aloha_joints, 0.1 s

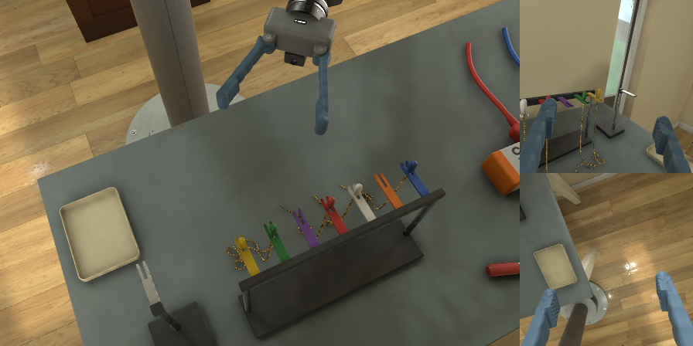R joints 97 7 70 75 32 142 65, 460 -624 287, 0 0 -100, -42 -91 0, 124. L joints 49 16 -59 97 -148 24 6, 620 -174 215, 52 -85 -5, -85 -52 0, 124. Camera 882 -420 732, -35 30 -89, 66 76 0
[0.857, 0.276, -1.026, 1.685, -2.584, 0.426, 0.103, 1.00, 1.698, 0.126, 1.228, 1.309, 0.564, 2.477, 1.142, 1.00]

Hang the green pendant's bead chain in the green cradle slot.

[0.786, 0.328, -0.985, 1.818, -2.649, 0.490, 0.112, 1.00, 1.697, 0.126, 1.227, 1.310, 0.565, 2.477, 1.142, 1.00]
